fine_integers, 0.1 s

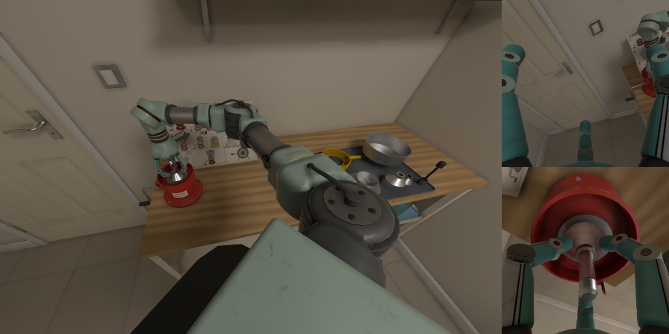R 598 -240 141, -3 1 -100, -84 54 3, 38, tips 0 -27 147, 23 14 147, -24 14 146. L 441 186 518, 80 -60 -9, -60 -80 3, 142, tips 0 82 147, 71 -41 147, -71 -41 147. Base. Head -52 45. Camera 76 -63 623, 43 -56 -71, -79 -62 0
59801,-23991,14089,15046,-27366,-347,3801,0,-2670,14660,2329,1375,14651,-2361,1363,14635,44055,18646,51773,19468,-6108,17562,14210,0,8201,14657,7109,-4104,14653,-7109,-4104,14653,0,0,0,-9061,7870

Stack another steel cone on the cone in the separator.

59850,-24008,14278,15037,-27371,-351,3822,0,-2682,14658,2376,1388,14649,-2354,1309,14634,44067,18658,51767,19461,-6116,17578,14210,0,8202,14656,7110,-4105,14652,-7110,-4105,14652,8,7,1,-9045,7869
